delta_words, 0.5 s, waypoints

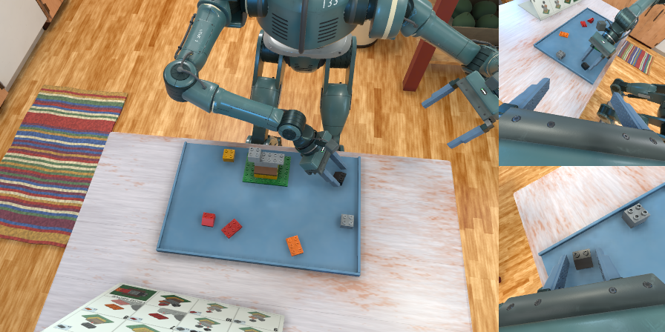R 185 940 499, 61 73 -29, -44 1 -90, 48. L 400 758 531, -74 64 -20, -27 -1 96, 110. Base. Camera 1735, -5 87 49, 100 6 0

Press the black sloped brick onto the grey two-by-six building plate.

R down 8 tipaway 0 close 40
